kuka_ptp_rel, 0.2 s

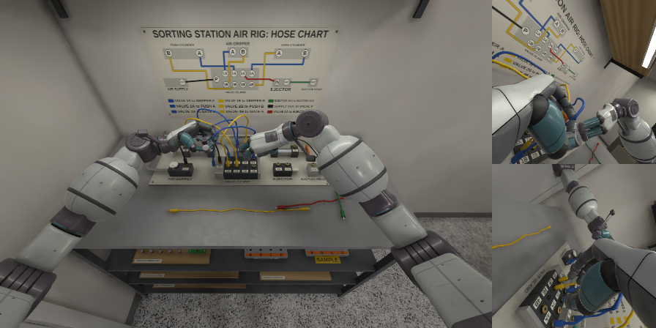R joints 44 30 -33 104 77 -68 -71, 673 -31 163, 47 27 -84, -22 96 18, 29, tips 21 33 153, 34 83 155, 9 83 154. L joints 36 40 -28 93 125 -51 -1, 653 103 235, -33 -92 -21, -91 37 -20, 0, tips 24 -45 133, 28 -66 135, 9 -56 78. Torso joints 563. Base. Head 0 45. Camera 118 0 666, 71 0 -71, 0 -100 0

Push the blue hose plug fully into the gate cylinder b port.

R: PTP_REL {A1 -0.45, A2 0.89, A3 -0.69, A4 2.28, A5 0.30, A6 0.05, A7 -5.81}
R: GRIP(29.5)
L: PTP_REL {A1 0.04, A2 -0.05, A3 0.00, A4 -0.17, A5 0.04, A6 -0.09, A7 -0.06}
